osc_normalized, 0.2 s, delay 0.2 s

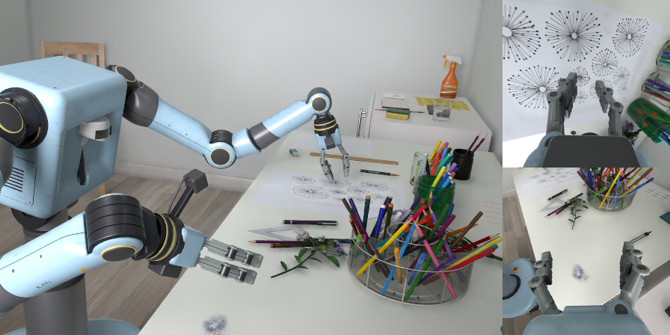R 577 -337 152, 41 77 -49, 89 -46 2, 104. L 693 409 52, 33 9 -94, 93 12 33, 33. Camera 778 -1030 549, -22 92 -33, 97 25 5

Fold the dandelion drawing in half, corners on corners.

[0.000, 0.000, 0.000, 0.000, 0.000, 0.000, -1.00, 0.023, 0.008, -0.069, -0.049, 0.176, -0.001, 0.37]
